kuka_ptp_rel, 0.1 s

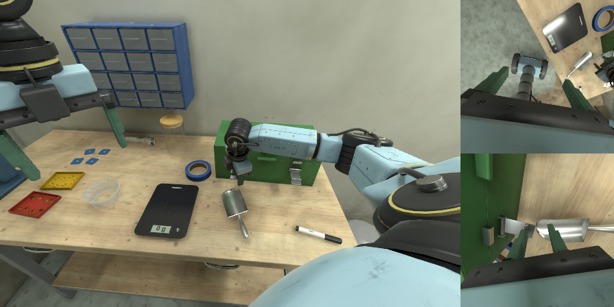R joints 41 60 -50 101 -123 87 -37, 443 -394 995, 13 -13 -98, -93 32 -17, 42. L joints 112 7 -89 81 111 -97 75, 420 -29 1299, 0 0 -100, 0 -100 0, 110. Torso joints 440. Camera 86 -56 1485, 60 -51 -61, -65 -76 0

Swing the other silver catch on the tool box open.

R: PTP_REL {A1 -0.06, A2 0.49, A3 0.25, A4 1.14, A5 -0.28, A6 0.18, A7 1.22}
R: GRIP(41.6)
L: PTP_REL {A1 0.02, A2 0.05, A3 0.02, A4 0.09, A5 0.01, A6 0.01, A7 0.05}
